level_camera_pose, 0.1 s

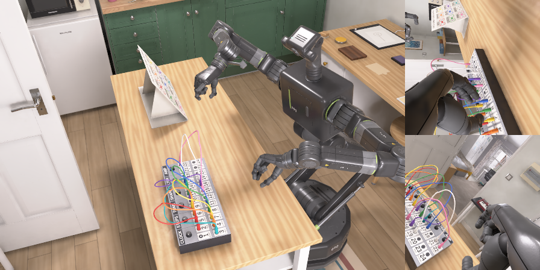R -49 891 1322, -24 94 -24, -67 -34 -66, 34, tips 15 13 109, 15 81 110, 6 43 74, -10 40 66, -21 39 60. L 140 1022 985, -59 76 -26, 41 0 -91, 24, tips 15 -27 124, 23 -67 125, 6 -66 125, -10 -40 66, -22 -39 59. Base. Camera 1213, -4 63 78, 100 6 0
R488723581476594476433466434034t500500500i500500500m500500500r500500500l500500500 L535755496441576474541500409024t500500500i500500500m500500500r500500500l500500500 B500500500

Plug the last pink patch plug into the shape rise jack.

Rt499499501 L536755495441576474541500409025t500501500m500499500
